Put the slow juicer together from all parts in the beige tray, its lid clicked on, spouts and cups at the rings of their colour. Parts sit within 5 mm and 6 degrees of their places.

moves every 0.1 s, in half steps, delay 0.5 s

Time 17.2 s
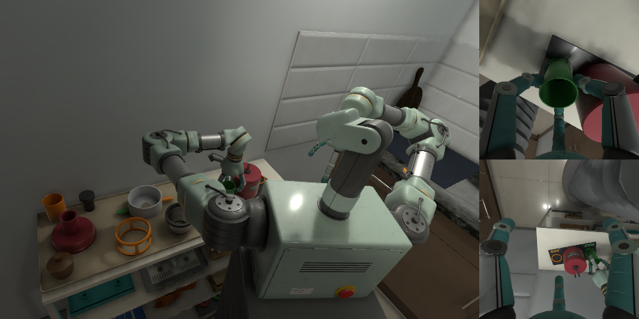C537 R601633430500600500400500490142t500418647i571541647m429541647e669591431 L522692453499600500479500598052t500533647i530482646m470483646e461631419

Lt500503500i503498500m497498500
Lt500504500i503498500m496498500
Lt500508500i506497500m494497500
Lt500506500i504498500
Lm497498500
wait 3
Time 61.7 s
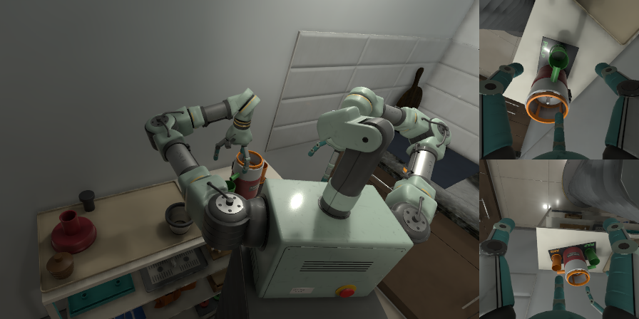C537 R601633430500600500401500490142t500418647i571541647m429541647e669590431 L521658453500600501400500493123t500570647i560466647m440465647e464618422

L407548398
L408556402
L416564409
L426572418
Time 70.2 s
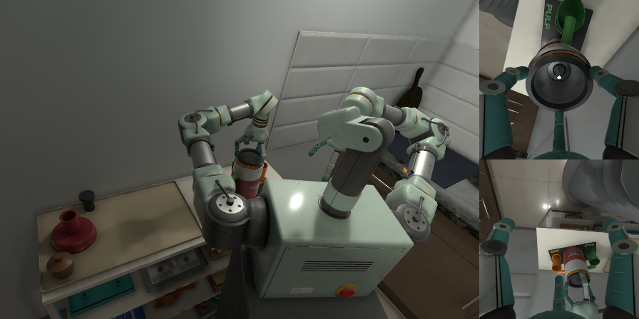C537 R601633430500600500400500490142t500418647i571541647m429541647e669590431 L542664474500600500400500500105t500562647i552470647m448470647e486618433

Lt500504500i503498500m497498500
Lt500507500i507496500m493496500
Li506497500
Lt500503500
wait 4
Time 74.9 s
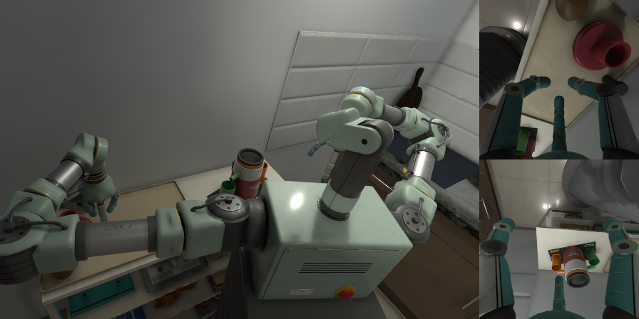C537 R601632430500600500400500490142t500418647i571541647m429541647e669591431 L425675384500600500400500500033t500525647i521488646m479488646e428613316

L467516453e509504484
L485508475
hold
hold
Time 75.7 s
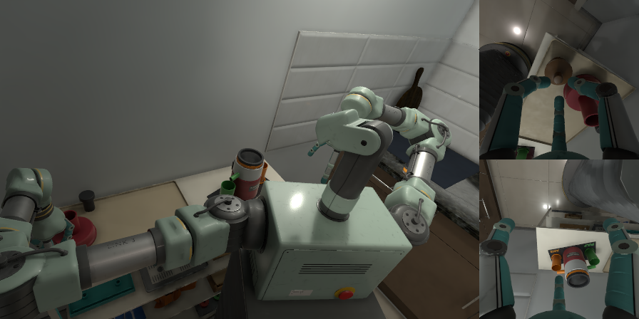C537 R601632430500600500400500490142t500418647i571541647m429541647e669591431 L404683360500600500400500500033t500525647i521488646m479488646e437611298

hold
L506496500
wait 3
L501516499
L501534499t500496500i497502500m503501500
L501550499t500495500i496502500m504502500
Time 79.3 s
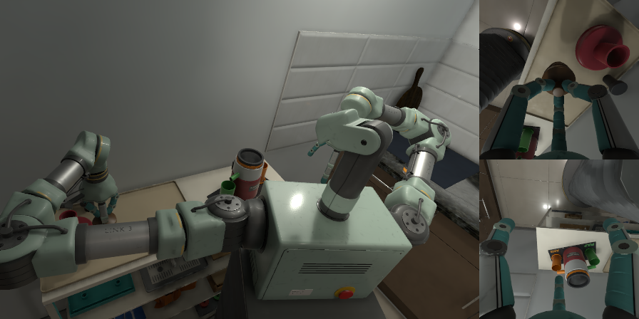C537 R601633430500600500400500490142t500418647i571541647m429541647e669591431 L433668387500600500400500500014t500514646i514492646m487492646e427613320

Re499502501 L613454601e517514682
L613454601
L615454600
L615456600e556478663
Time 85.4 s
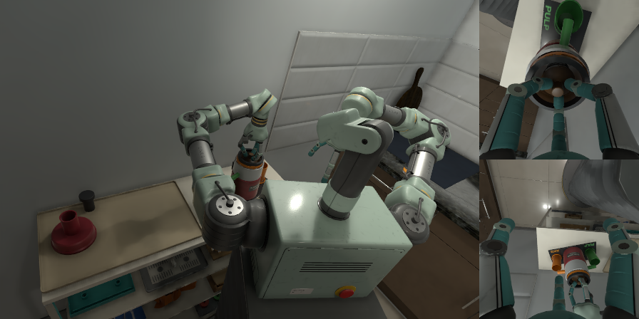C537 R601633430500600500400500490142t500418647i571541647m429541647e669591431 L541663474500600500400500500025t500520646i518489646m483489646e485617433

L500476497
L494456495t500504500i504498499m496498500
L477450484t500512500i511494499m489494500e484476494
L451458468t500516500i514492500m486492500
L419474450
L391486435
L375498426m497498500
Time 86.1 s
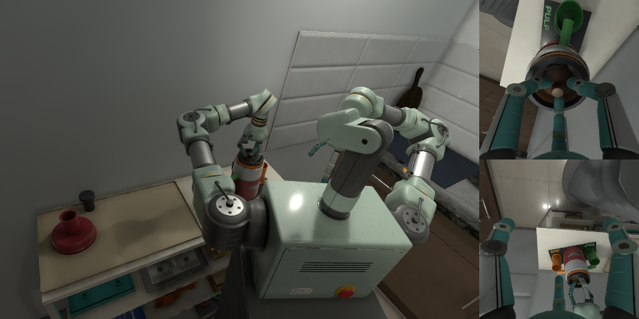C537 R601633430500600500401500490142t500418647i571541647m429541647e669591431 L540662473500600500400500500029t500523646i520489647m481489647e485615432

L369504421
L368508419
L369510421
L369512421
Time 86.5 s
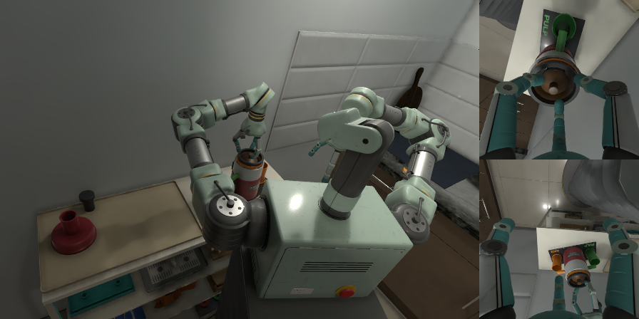C537 R601633430500600500400500490142t500418647i571541647m429541647e669591431 L533656469500600500400500500059t500538646i532481647m468482647e474613428

L371514419
L371514419
L369516421
L369516421
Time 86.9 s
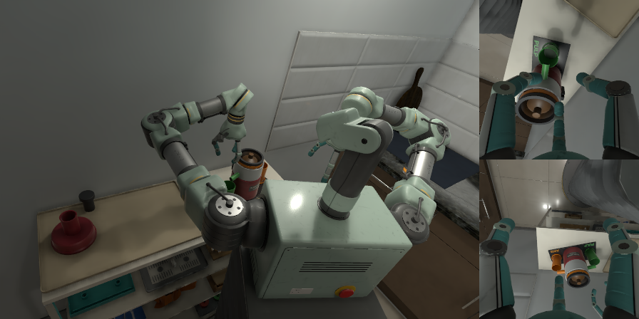C537 R601633430500600500401500490142t500418647i571541647m429541647e669591431 L513657457500600501400500500062t500539646i534481647m466480647e455615415

L369518421
L372518420
L372518420
L372518420
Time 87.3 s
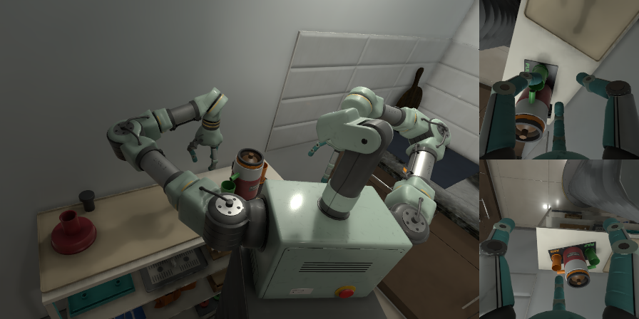C537 R601633430500600500400500490142t500418647i571541647m429541647e669591431 L495659447500600501400500500062t500539646i534481647m466480647e443617402

L372518420
L372518420
L371518422
L371518422
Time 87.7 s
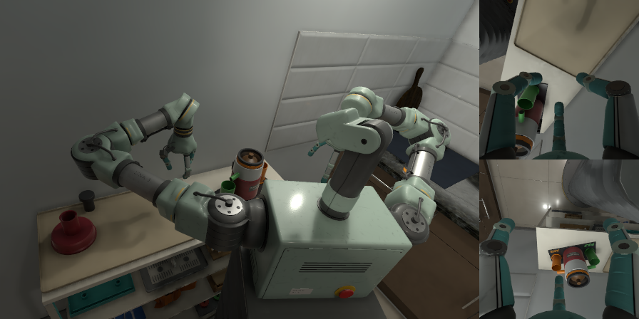C537 R601633430500600500401500490142t500418647i571541647m429541647e669591431 L471662433500600500400500500062t500539646i534481647m466480647e428618376

L371518422
L372518420
L372520420
L372520420
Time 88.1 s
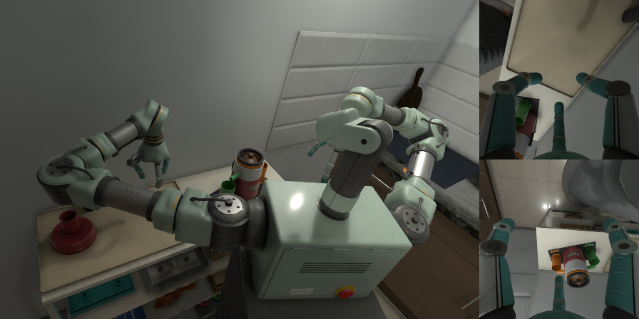C537 R601633430500600500401500490142t500418647i571541647m429541647e669591431 L451666421500600500400500500062t500539646i534481647m466480647e423618355

L374522422
L375522423e508496447
L382524427e507500460
L401524439
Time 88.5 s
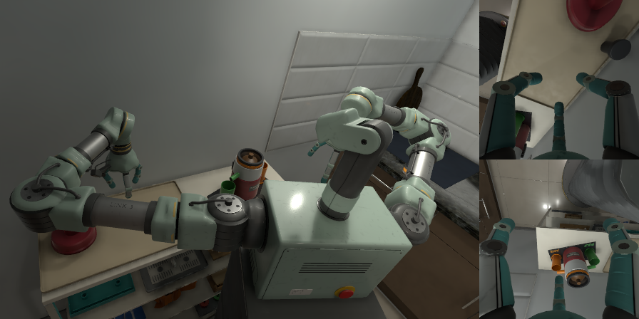C537 R601633430500600500401500490142t500418647i571541647m429541647e669591431 L433669411501600500400501500062t500539646i534481647m466480647e423618341

L426522451
L455514469
hold
L493500493
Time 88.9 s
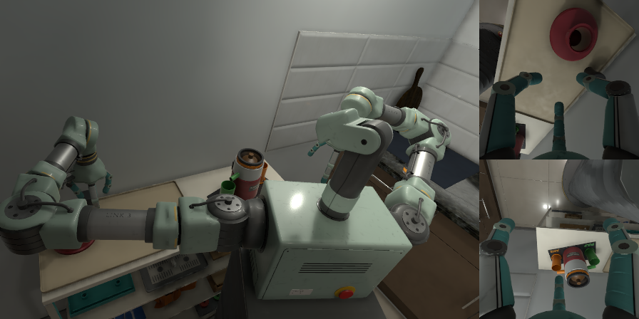C537 R601633430500600500400500490142t500418647i571541647m429541647e669591431 L411673398501600500400501500062t500539646i534481647m466480647e425616328

hold
hold
hold
hold
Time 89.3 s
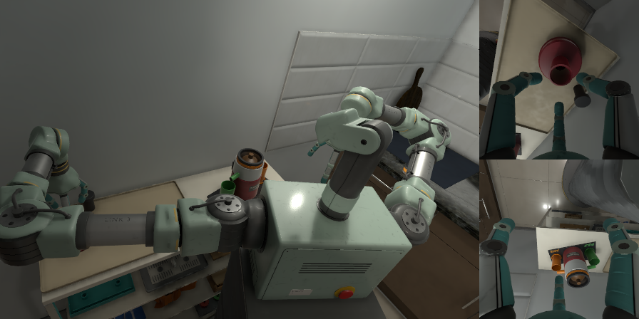C537 R601632430500600500400500490142t500418647i571541647m429541647e669591431 L399677391500600500400500500062t500539646i534481647m466480647e426616325

hold
L506496500
hold
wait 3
L504514498
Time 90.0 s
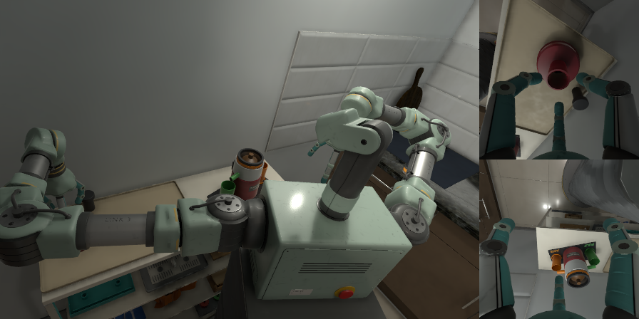C537 R601633430500600500400500490142t500418647i571541647m429541647e669591431 L398677390500600500400500500062t500539646i534481647m466480647e426616325

L504534498
L506554497
L504566498
L503572497
L503574497500500500500t500496500i496502500m504502500
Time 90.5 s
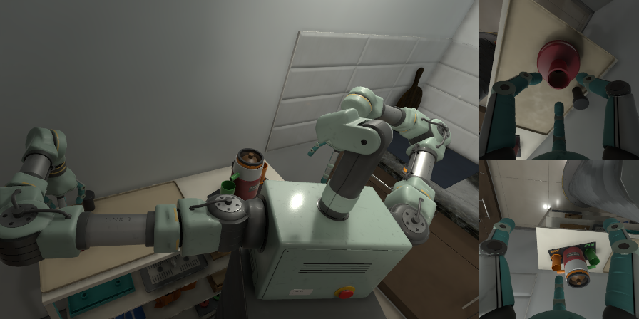C537 R601633430500600500400500490142t500418647i571541647m429541647e669591431 L398677390500600500400500500062t500539646i534481647m466480647e426616325

L503570497t500495500i495503500
L501562499m504503500
L501542499t500495500i495503500m504503500
Lt500496500i495503500m504503500
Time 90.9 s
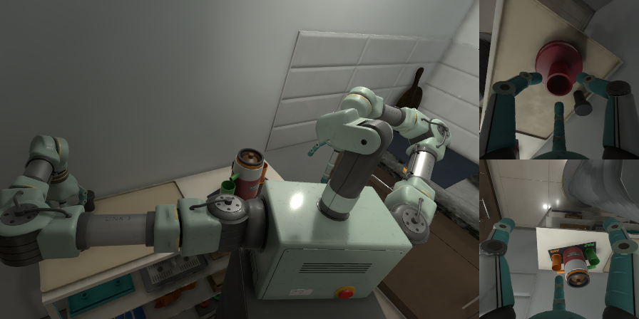C537 R601633430500600500400500490142t500418647i571541647m429541647e669591431 L399685390500600500400500500062t500539646i534481647m466480647e425617326

Lt500496500i495503500m504502500
Lt500496500i495503500m505502500
Lt500496500i500500499m505502500
Lt500501500m504502500
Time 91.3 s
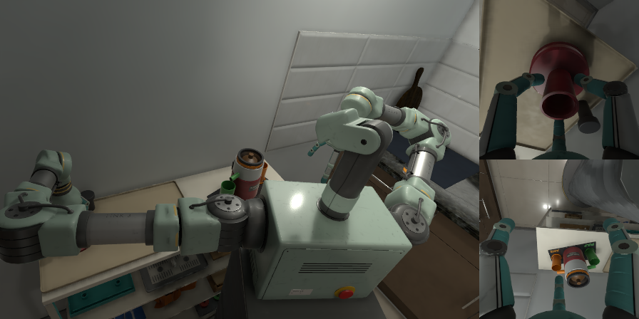C537 R601633430500600500401500490142t500418647i571541647m429541647e669591431 L399697390500600500400500500053t500535646i529483647m470483647e425618328

L503498500t500499500i497502499m501501500
Lt500486495i480512492m516510492
Lt500473488i466520481m531518481
Lt500465481i459524469m540523469
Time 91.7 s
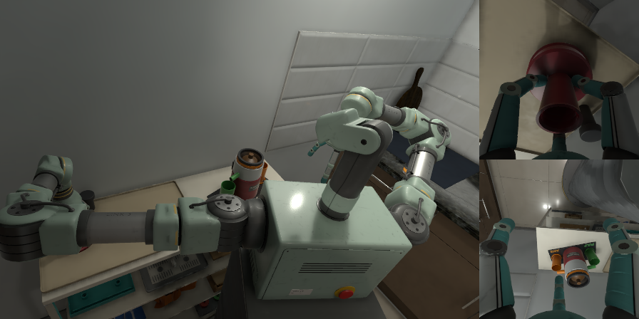C537 R601633430500600500401500490142t500418647i571541647m429541647e669591431 L399699390500600500400500500043t500530647i526485647m474485647e425618328

L503492497i460523470m539521470
L506474500m539521471
L514452505t500467482i461524470
L539432520e500500494
L568420535e499502504
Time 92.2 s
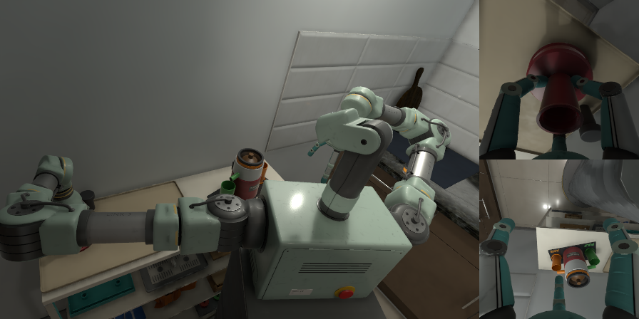C537 R601633430500600500400500490142t500418647i571541647m429541647e669591431 L399699390500600500400500500039t500529646i524486646m477487646e425618328

L594418551
L612420562
L622428566
L625434568
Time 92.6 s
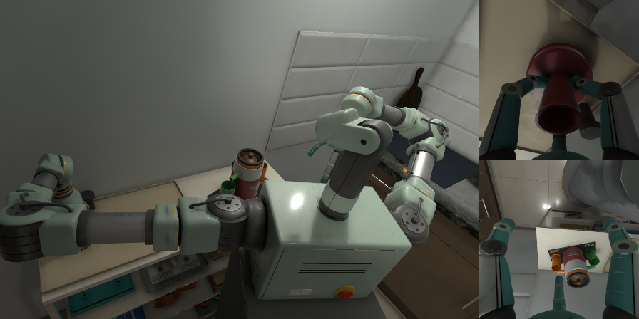C537 R601633430500600500401500490142t500418647i571541647m429541647e669591431 L400695391500600500400500500038t500528646i524485646m478487646e425618327

L627438568
L629440570
L629440570
L630442571
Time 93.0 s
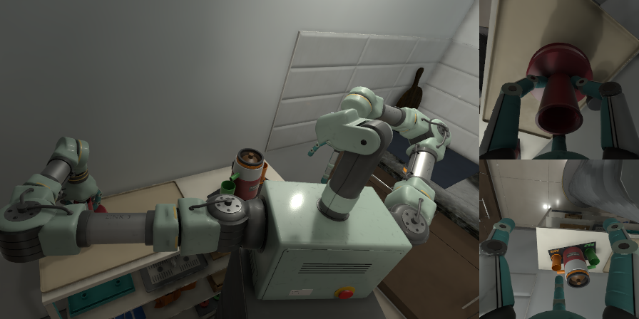C537 R601632430500600500400500490142t500418647i571541647m429541647e669591431 L411685398500600500400500500038t500528646i524485646m478487646e425618329

L630444571
Re499502501 L632446572e513492631
L632446572i460525469m538521472
L630446574
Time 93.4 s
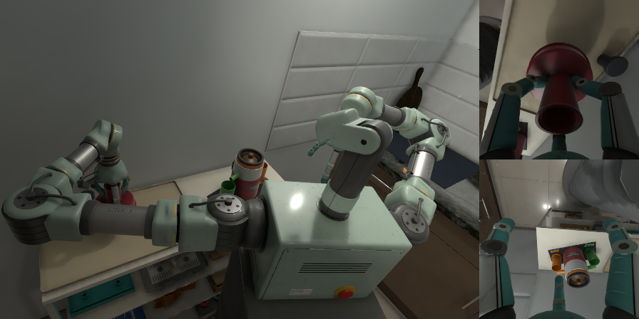C537 R601633430500600500400500490142t500418647i571541647m429541647e669591431 L433674410500600500400500500038t500528646i524485646m478487646e423618342

L629448572
L630450571
L632450572
L632450572
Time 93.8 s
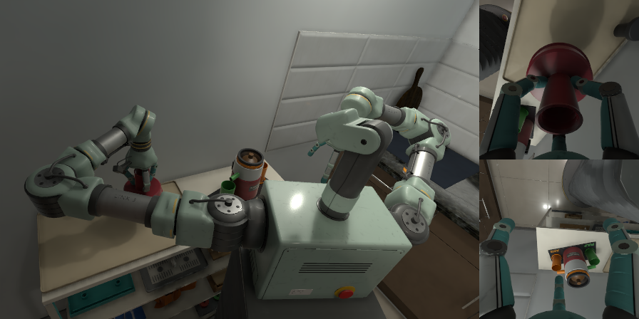C537 R601633430500600500400500490142t500418647i571541647m429541647e669591431 L453666422500600500400500500038t500528646i524485646m478487645e424618361

L633450574
L633452574
L633454574
L632456572
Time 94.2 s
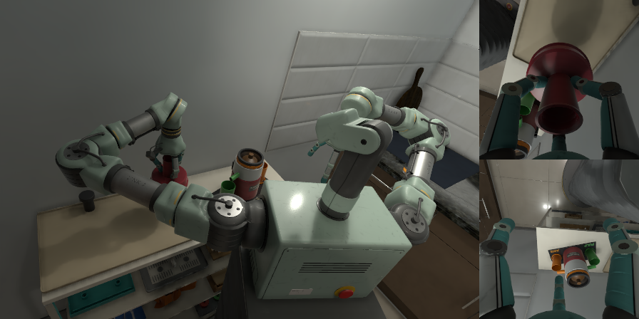C537 R601633430500600500400500490142t500418647i571541647m429541647e669591431 L470659432500600500400500500038t500528646i524486646m478487646e429616378

L632458572
L632458572
L633462574
L633466574
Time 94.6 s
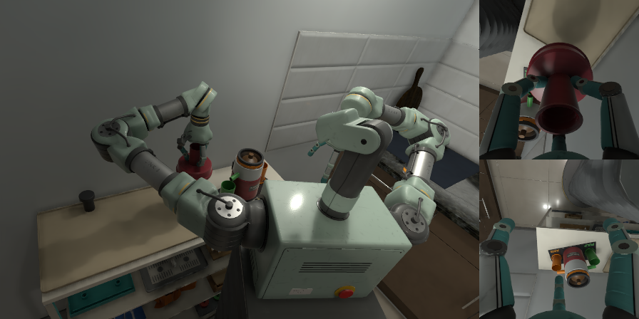C537 R601633430500600500400500490142t500418647i571541647m429541647e669591431 L493651445500600500400500500038t500528646i524486646m478487646e444610404

L632474572
L627484568
L604502555
L575516539
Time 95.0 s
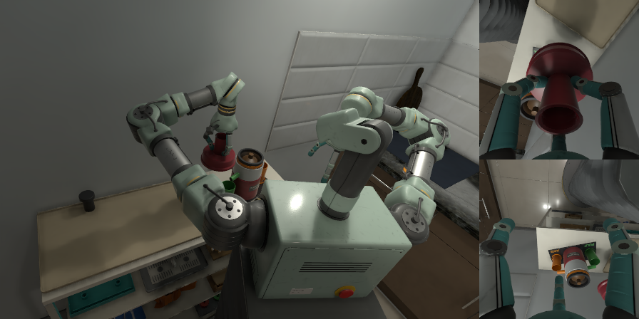C537 R601633430500600500400500490142t500418647i571541647m429541647e669591431 L514645457500600499400500500038t500528646i524486646m478487646e462605419

L542518522
hold
hold
hold
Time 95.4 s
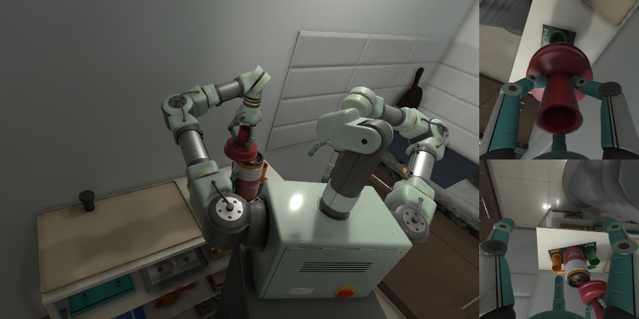C537 R601633430500600500400500490142t500418647i571541647m429541647e669591431 L534642469500600499400500500038t500528646i524486646m478487646e482601430

hold
hold
hold
Li461526468m537521473
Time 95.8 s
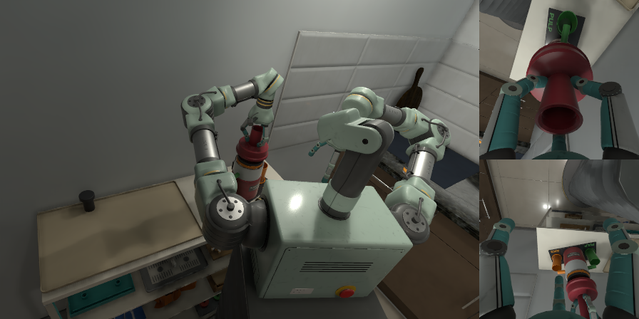C537 R601633430500600500401500490142t500418647i571541647m429541647e669591431 L542644473500600500400500500038t500528646i524486646m478487646e487603432

L496498496
L494498495
hold
hold
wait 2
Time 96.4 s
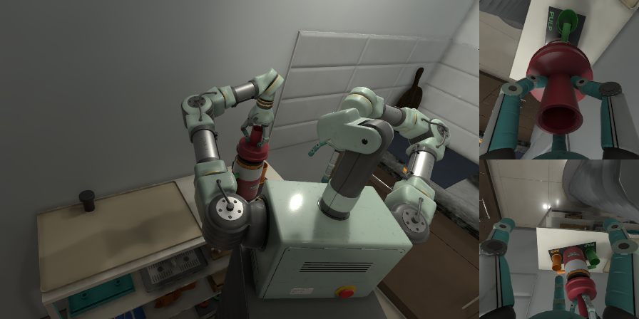C537 R601633430500600500400500490142t500418647i571541647m429541647e669591431 L542645473500600500400500500038t500528646i524486646m478487645e487603432

L500514497
L499530499
L499544499
L497546497
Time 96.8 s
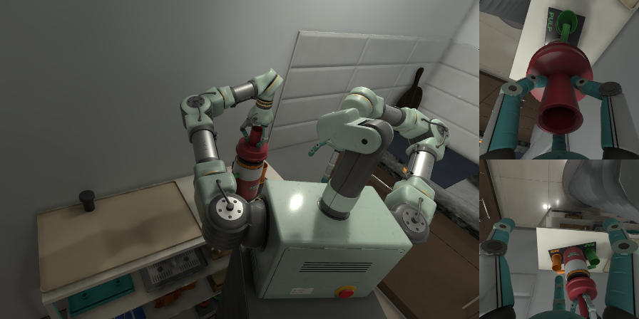C537 R601633430500600500400500490142t500418647i571541647m429541647e669591431 L541645473500600500400500500038t500528646i524486646m478487645e487603432

L498540496
L498532496
L500524497
L500520497
L500518497
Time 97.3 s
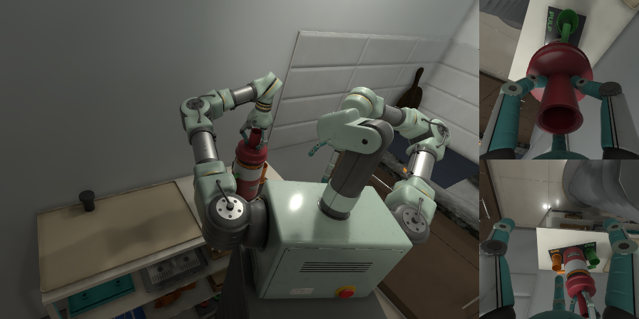C537 R601633430500600500400500490142t500418647i571541647m429541647e669591431 L541649473500600500400500500038t500528646i524486646m478487645e486607432

L497518497
hold
hold
L500500497
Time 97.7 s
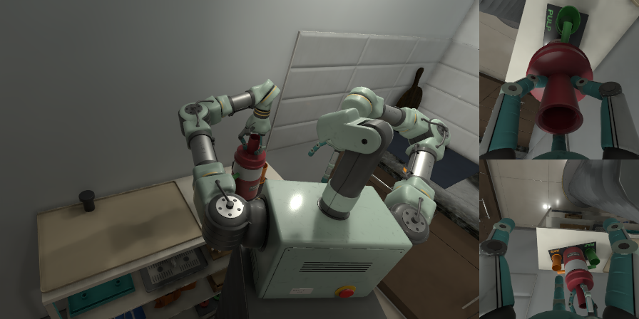C537 R601633430500600500400500490142t500418647i571541647m429541647e669591431 L541655473500600500400500500038t500528646i524486646m478487645e486611432

hold
hold
L498506496
L498514496
